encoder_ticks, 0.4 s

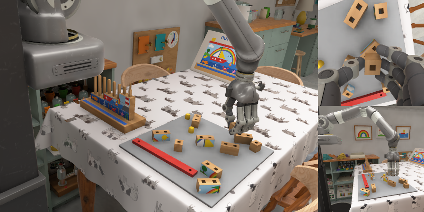R joints 2 66 -32 87 34 46 45, 609 -255 125, 0 -3 -100, -37 -93 2, 27, tips 0 -24 176, 30 18 177, 0 26 179, -30 20 177. Torso joints 936. Base. Camera -275 -646 612, 68 59 -43, 68 -73 8
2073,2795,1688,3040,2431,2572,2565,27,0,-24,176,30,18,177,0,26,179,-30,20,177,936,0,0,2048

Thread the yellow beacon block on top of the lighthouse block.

1995,2633,1773,3253,2364,2436,2341,12,0,-24,175,30,20,177,0,22,178,-30,22,177,936,0,0,2048
